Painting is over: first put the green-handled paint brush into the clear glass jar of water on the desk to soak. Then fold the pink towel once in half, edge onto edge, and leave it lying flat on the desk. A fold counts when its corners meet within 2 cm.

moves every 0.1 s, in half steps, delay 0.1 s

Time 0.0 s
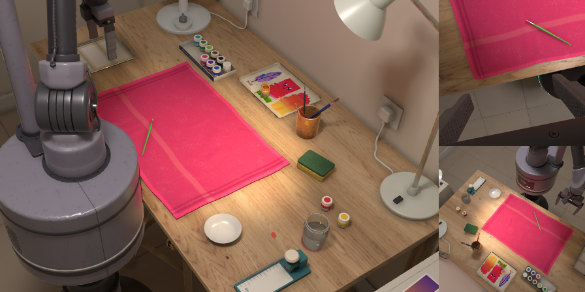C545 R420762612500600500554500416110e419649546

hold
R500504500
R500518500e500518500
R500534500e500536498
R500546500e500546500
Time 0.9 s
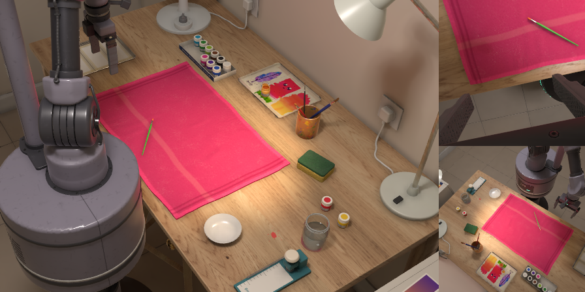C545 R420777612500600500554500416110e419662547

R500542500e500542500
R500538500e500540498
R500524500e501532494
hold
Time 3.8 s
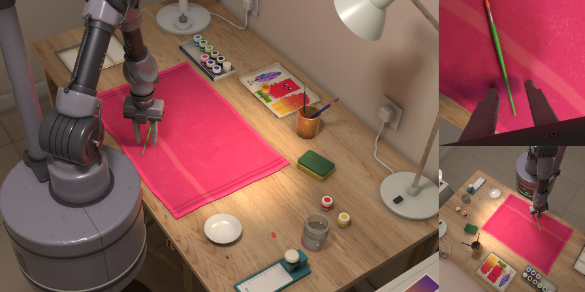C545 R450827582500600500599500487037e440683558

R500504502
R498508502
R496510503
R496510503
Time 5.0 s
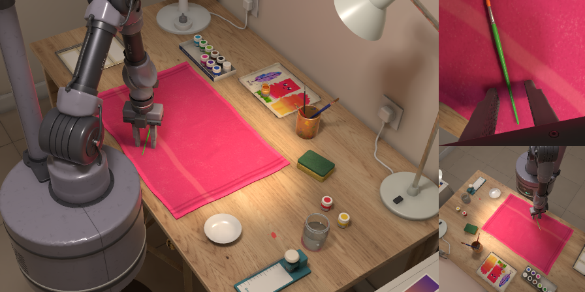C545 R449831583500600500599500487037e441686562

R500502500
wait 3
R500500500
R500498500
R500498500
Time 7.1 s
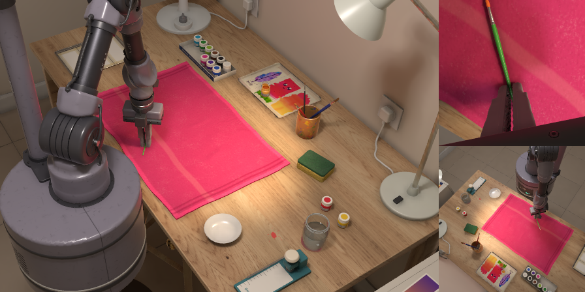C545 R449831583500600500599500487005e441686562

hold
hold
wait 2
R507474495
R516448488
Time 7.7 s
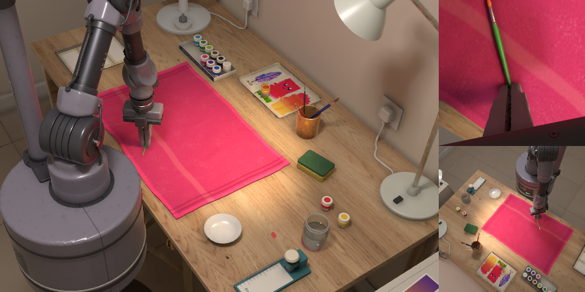C545 R449831583500600500599500487003e441686562

R530432473494498497500
R545426465487494494500
R558428455481492492500
R567434446477490489500
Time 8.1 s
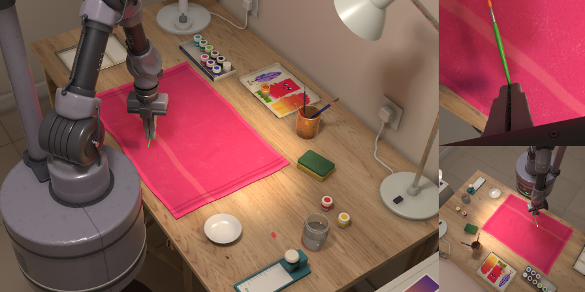C545 R455817578501600497599498490003e440676550

R574440443477488489500
R576446439475488489500
R579452435475490489500
R580454437475490489500
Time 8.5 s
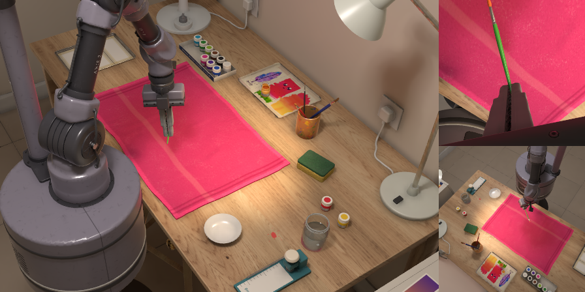C545 R470804566508598482600491499003e441671540

R581456435473488491500
R581456435473488491500
R583458434475490491500
R583458434475490491500
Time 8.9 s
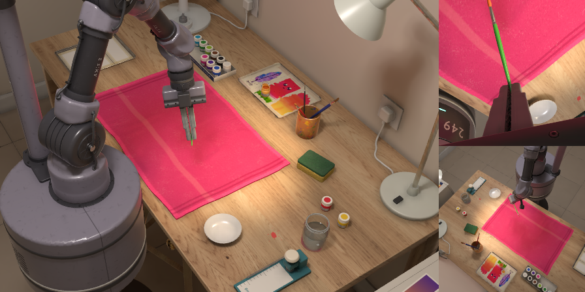C545 R487794552515593467599487509003e444669534

R583462434473490491500
R585466434473490493500
R585468434473490493500
R585470434475490493500
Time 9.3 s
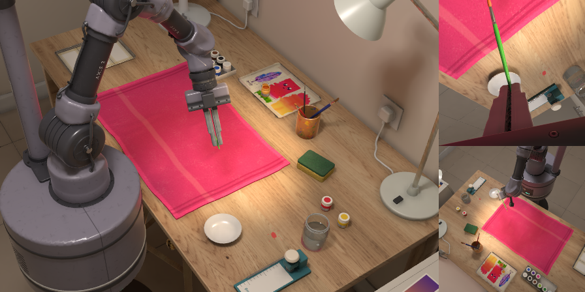C545 R507785535523584451597485520003e451671531

R585474434475490493500
R585478432473490493500
R587480432472490495500
R587482432472490495500
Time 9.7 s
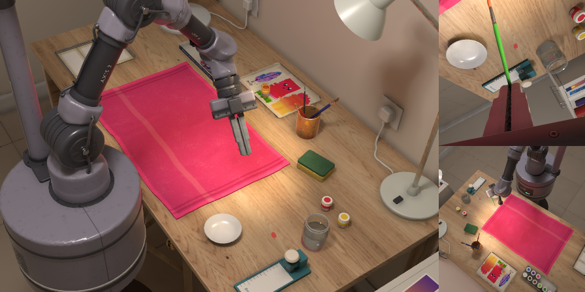C545 R525780520529574439595487529003e459675530

R587482432474490495500
R587482432474490495500
R587482432472492495500
R587484432472492495500
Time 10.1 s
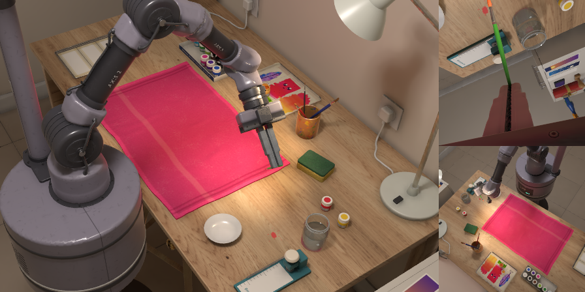C545 R544776505534561428593491536003e470681528

R587486434472492497500
R585490434474492497500
R578498439478494497500
R569504446482494498500
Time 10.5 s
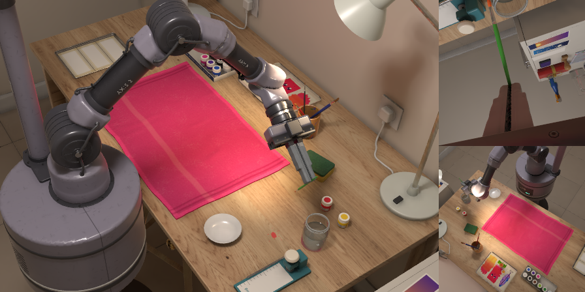C545 R560773493537548421591497541003e478688526

R556512457
R542518469
R522514485498498498500
R507506495
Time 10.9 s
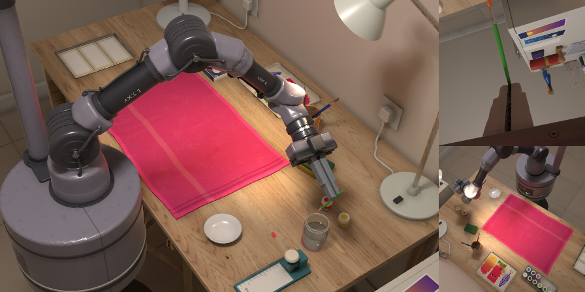C545 R572776483539542418590500543003e486696522

hold
hold
R502524498
R502546498
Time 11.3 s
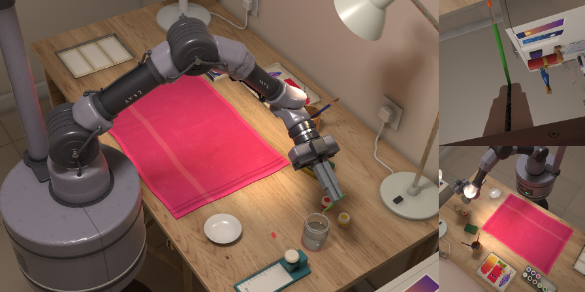C545 R573777482540541418590499544003e488698522

R502556500
R499558506
R497558510
R495558511
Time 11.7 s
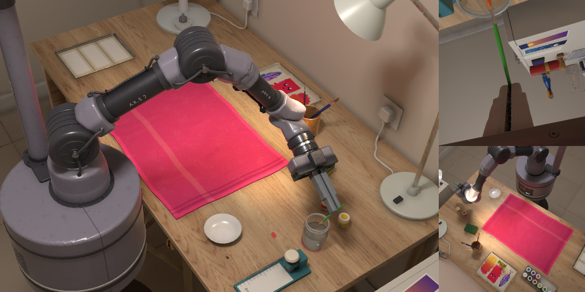C545 R573788482540541418590500543003e491704524

R493554511
R495548511
R497538510
R497528508
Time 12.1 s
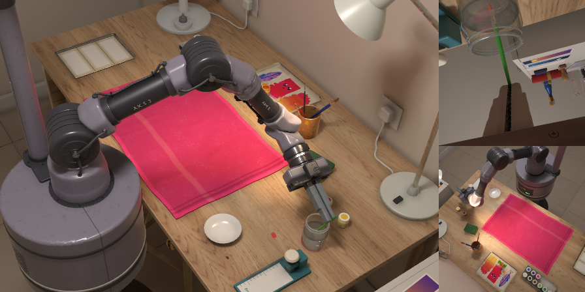C545 R572799485540540418590500543003e494712526

R498514504
hold
hold
R500500500
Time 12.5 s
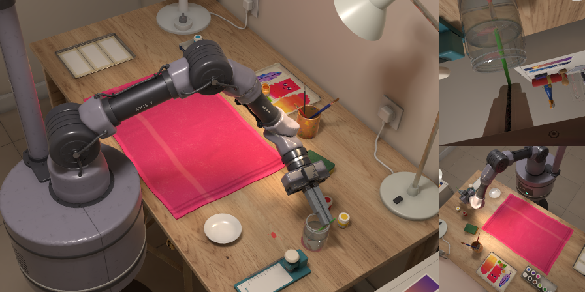C545 R571803486540541418590500544003e495714527

R500500500500500500531
hold
hold
hold
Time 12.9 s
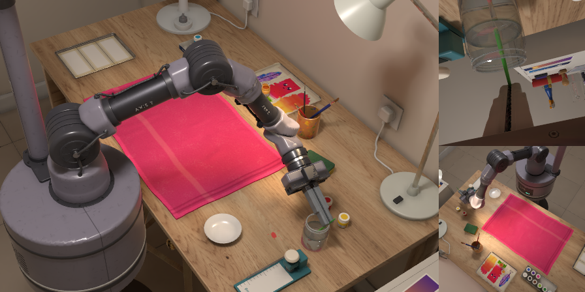C545 R571803486540541418590500544003e495714527

hold
hold
hold
hold
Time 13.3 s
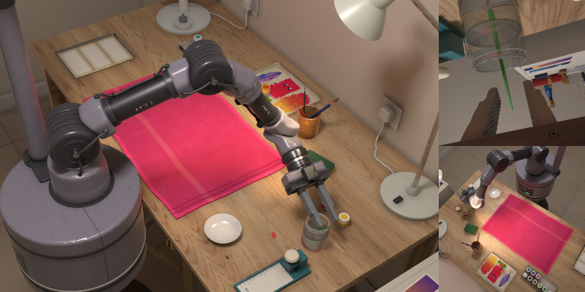C545 R571803486540541418590500544034e495714527

R498498504
R492484519
R483468538502502498500
R480468548511506489500
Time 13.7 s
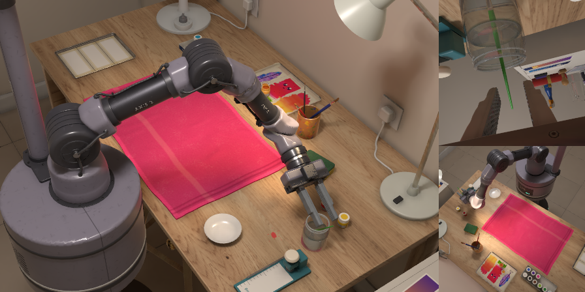C545 R570802487540541418590500544034e494713528

R480480550523508479500
R482488548532512470500
R484494548536516466500
R486500551536518466500
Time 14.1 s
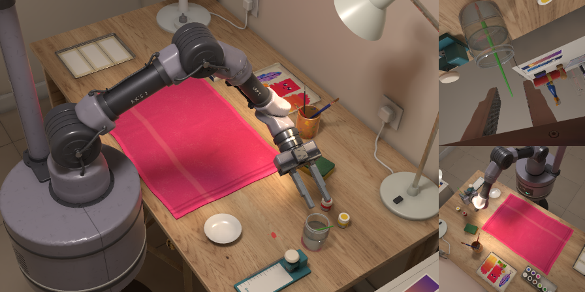C545 R566797498542547422591480537034e489705532

R486504549538520468500
R484506548538520470500
R486508551538520470500
R486512551540520471500
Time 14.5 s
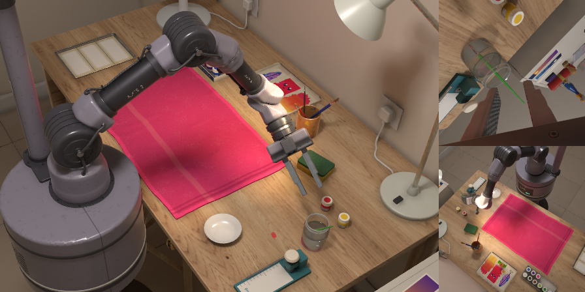C545 R563797509545556430585450514034e484699534

R486514549540522473500
R486512549540524473500
R486514551539524475500
R486512551539524475500
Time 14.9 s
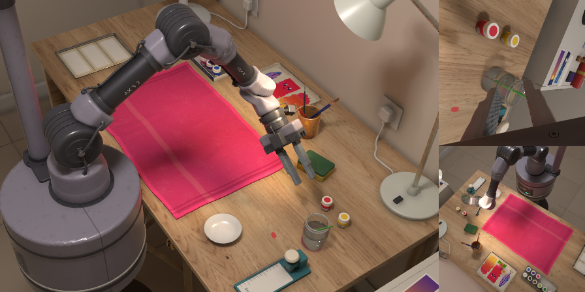C545 R560800520548564440571432483034e481696537

R486512549541524477500
R486514549541524479500
R488512549541526479500
R486512551541528479500
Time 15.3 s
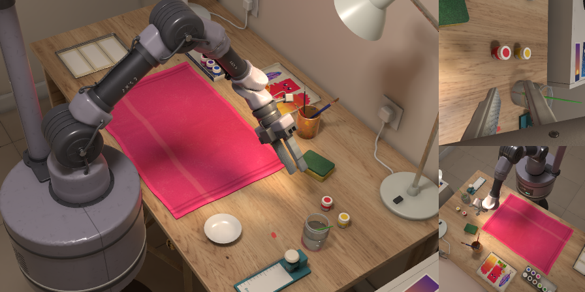C545 R557803532551572452549431447034e477693539

R486512551541528481500
R486512551542528483500
R486512551542528483500
R486510551542528485500
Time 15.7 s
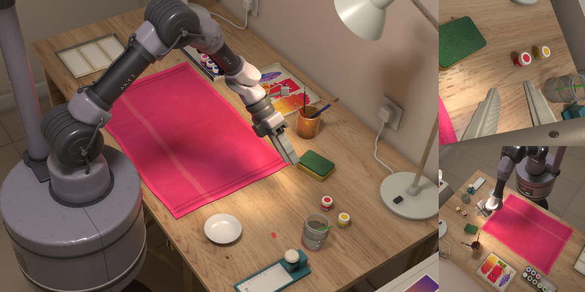C545 R554805542553576463527443422034e475692540

R486510549542528487500
R486514549542530487500
R488516551542530489500
R492520549543530491500
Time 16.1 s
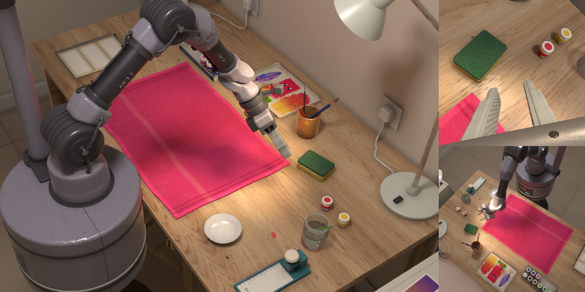C545 R551808555555580476499472404034e473691543

R494526546541528491500
R501536540531520494500
R508546535518512498500
R515550522
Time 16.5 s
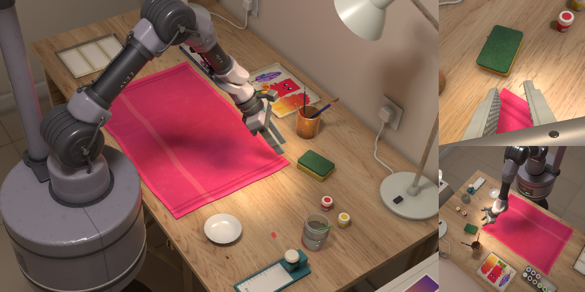C545 R550815564556582487480498402034e475696546

R519544506
R512524499
hold
hold
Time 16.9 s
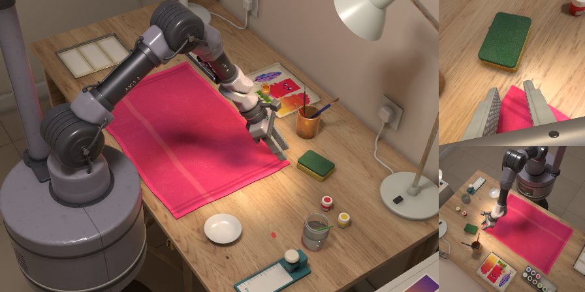C545 R553822566556582487479499402034e478701547

hold
R504514499
R506528497
R506532497
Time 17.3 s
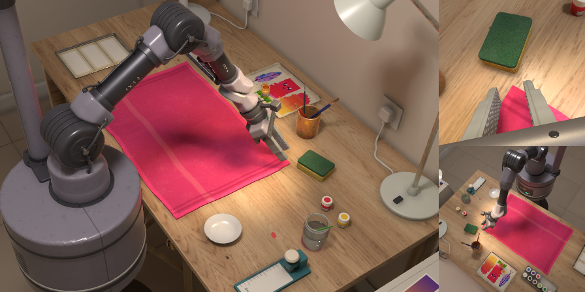C545 R553824566556582487479499402034e479704548

R502526498
R500520500
R500514500
hold
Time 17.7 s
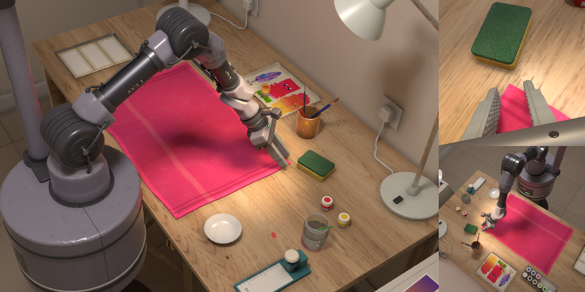C545 R554829565556582487479499402034e481707549

hold
hold
R500504500502500500495
hold
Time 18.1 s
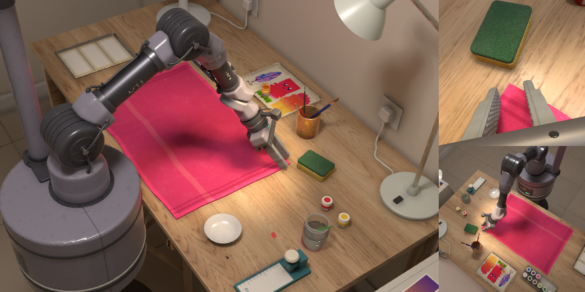C545 R554830565556582488479500402034e481707549

R500504500500500500500
hold
R500504500500500500495
hold
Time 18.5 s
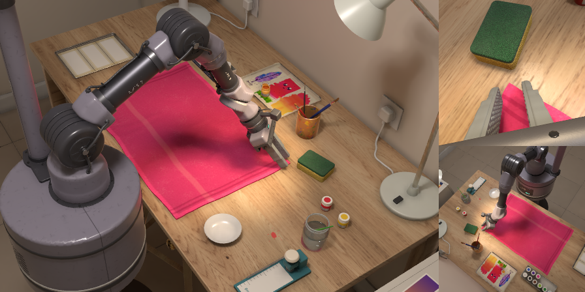C545 R554830566557582488479500402024e481707549

R500504500500500500495
hold
R500504500500500502495
hold
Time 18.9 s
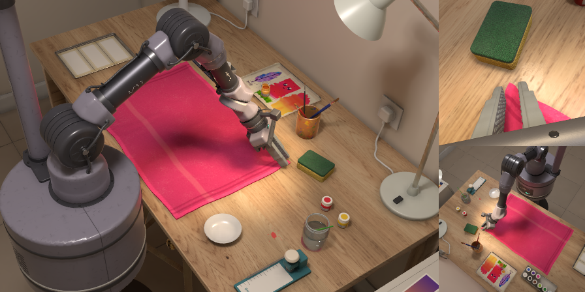C545 R554830566557581488479500402015e481707549

R500504500500500500495
hold
R500504500500500500497
hold
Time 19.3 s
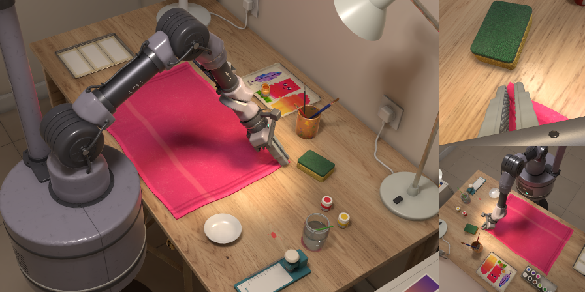C545 R554830566557581488479500402010e481707549

R500504500500500502497
hold
hold
hold
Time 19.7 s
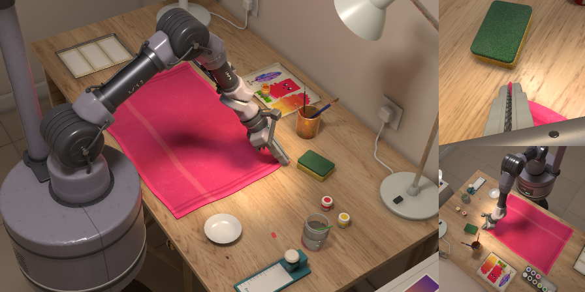C545 R554830566556582488479500402004e481707549

hold
R500504500500500500505
hold
hold
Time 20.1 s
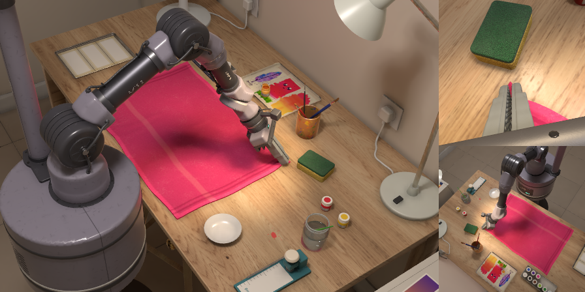C545 R554830566557582488479500402004e481707549

hold
hold
hold
R493484495498496504500
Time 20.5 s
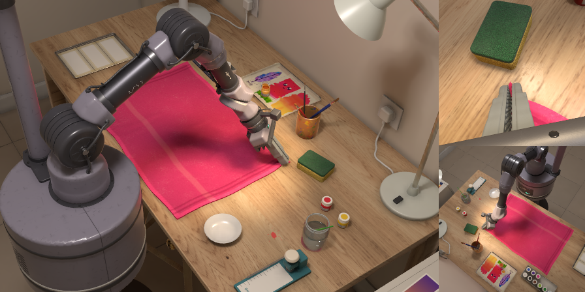C545 R554830566557582488479500402004e481707549

R485464492495492507500
R479454487494486515500
R476452485492480519500
R474450485489476521500
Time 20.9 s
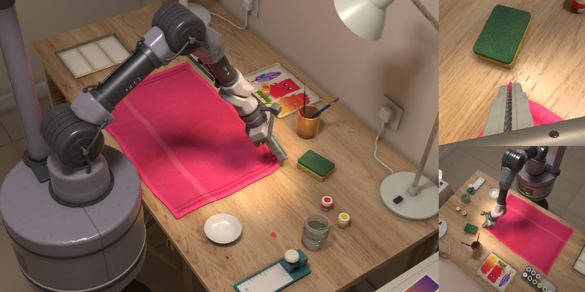C545 R551823564553584489485496401004e478700546

R468450484489474523500
R464452481489474525500
R463456477491474523500
R458460479493472523500
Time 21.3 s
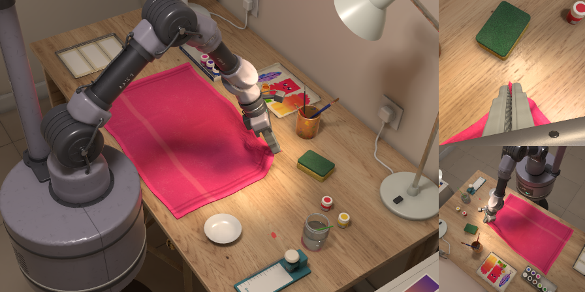C545 R545813561541591492506488401004e474690539

R457462476493472523500
R453468474495472524500
R451472472495472524500
R449476472495470522500
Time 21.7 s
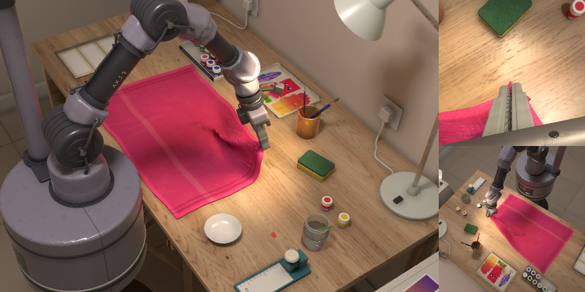C545 R535804556527596495528487405004e468682532

R447478471497470522500
R443484469499472522500
R444490467499470524500
R444496465499470522500
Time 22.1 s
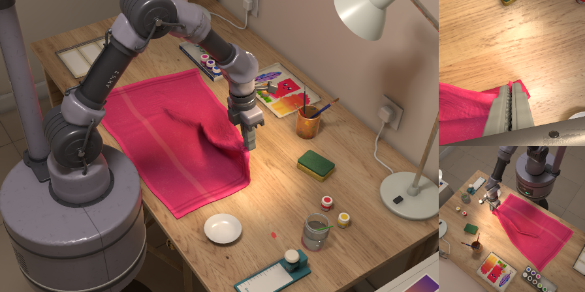C545 R524800550513599498550492414004e464676526

R442504465502470518500
R440514462501468512500
R440526460499466506500
R442536463500464502500
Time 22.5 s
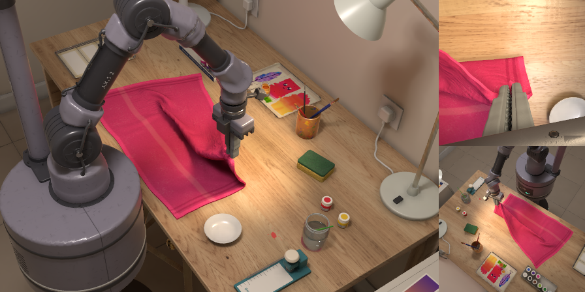C545 R511801542502600500569499428004e461673521

R444540463500464502500
R446544465498464502500
R450550466498464500500
R454552468500466500500
